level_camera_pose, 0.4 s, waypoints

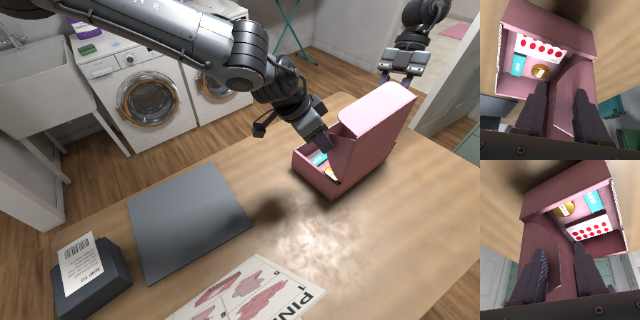R 152 389 373, 55 83 7, -25 9 96, 34. L 347 389 499, -29 83 -48, 78 -9 -62, 34. Base. Camera 1418, -7 76 65, 100 9 0
R538597343555583507475509596034 L587597375471583452578491438034 B500500500

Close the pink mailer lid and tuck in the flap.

R539597340513597520444491582034 L589597373476597496552510415034
